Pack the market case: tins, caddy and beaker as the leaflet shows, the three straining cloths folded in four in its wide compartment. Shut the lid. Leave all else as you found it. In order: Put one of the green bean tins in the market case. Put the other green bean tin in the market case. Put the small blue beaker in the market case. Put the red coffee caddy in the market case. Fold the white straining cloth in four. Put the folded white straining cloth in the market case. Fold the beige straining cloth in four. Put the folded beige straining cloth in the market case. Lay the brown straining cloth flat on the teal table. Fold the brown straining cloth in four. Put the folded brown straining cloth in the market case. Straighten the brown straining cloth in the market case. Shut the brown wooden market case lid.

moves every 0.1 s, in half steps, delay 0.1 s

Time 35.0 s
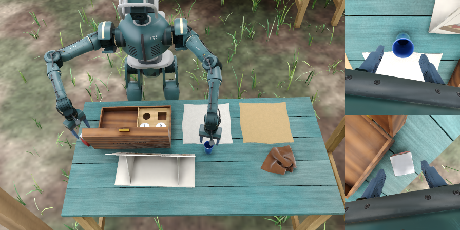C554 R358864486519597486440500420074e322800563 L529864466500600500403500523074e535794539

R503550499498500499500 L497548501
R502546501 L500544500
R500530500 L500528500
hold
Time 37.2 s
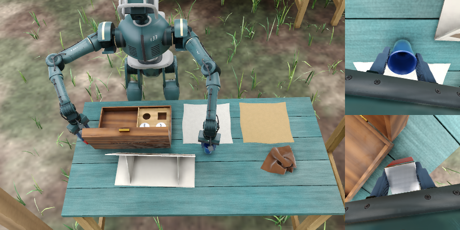C554 R360867485519597485440500420050e323802562 L528875465500600500403500523051e534800538

R545422515501510498500 L500482500
R571446523503520499500 L500480500
R587468528500526500500 L502482501
R595480531500526500500 L500482500
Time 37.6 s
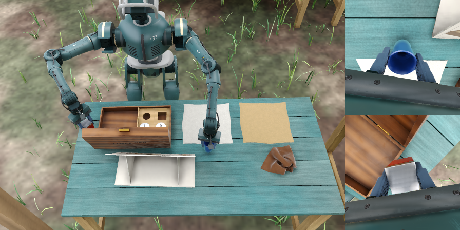C554 R369850488519597485435500424050e323794562 L528871465500600500403500523051e534797538

R595486533500524500500 L498482499
R594486532500524500500e526482471 L500482500
R595484531501524498500e535476465 L500482500
R596484532501524498500e543476459 L500482500
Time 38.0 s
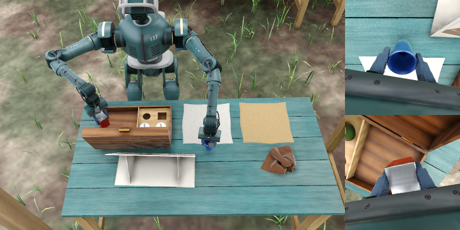C554 R392846496514597480420500440050e330790555 L528866465500600500403500523051e535795539

R595488533501526498500e546480458 L500482500
R595492533500526500500e556480455 L500484500
R595496533500524500500e563480455 L500484500
R595500531500524500500e570482455 L500482500
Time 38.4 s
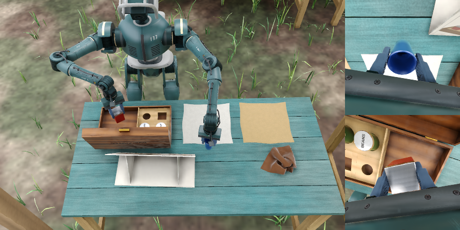C554 R413844503511597478410500456050e342785546 L528863465500600500403500523051e535793539

R595504533501526498500e576486457 L500480500
R595504533499526497500e584488459 L500482500
R596506532500524500500e589490462 L500484500
R595508531500524500500e597490468 L500482500
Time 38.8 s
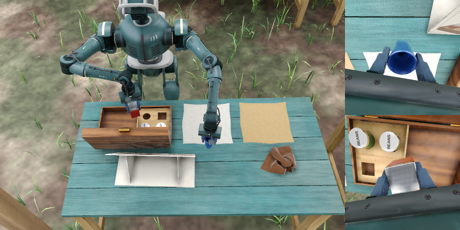C554 R431845509507597477404500471050e355783539 L528859465500600500403500523051e535791539

R595508533501524498500 L500482500
R594508535501524498500 L500482500
R592514534500526500500 L500482500
R586526530500524500500 L500482500
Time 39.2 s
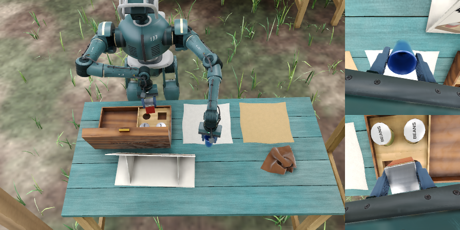C554 R452846516503597476401500489050e377782533 L528855465500600500403500523051e535790540

R556554520499516497500 L500482500
R525576509e537534495 L500482500
R506556502 L497488501
hold
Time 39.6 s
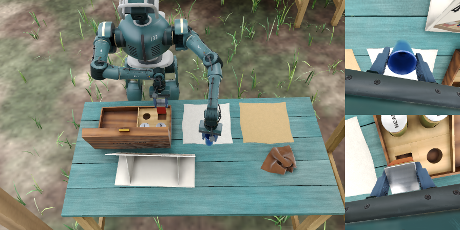C554 R465857520500597476400501501050e392787531 L528852465500600500403500523051e535788540

hold
R500498500
R498502499
R497516498501500503500
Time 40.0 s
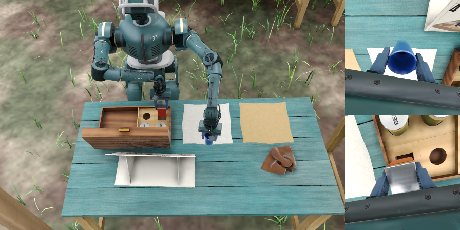C554 R465860520501597476400501501050e392788531 L528851465500600500403500523051e535788540

R493530496
R495532497
R497528498
R498522499
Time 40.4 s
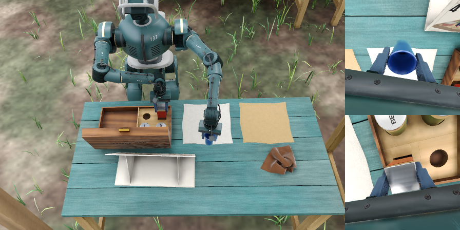C554 R464866520499597476400500501050e393792531 L528851465500600500403500523051e535788540

R500518500
R500510500
hold
hold
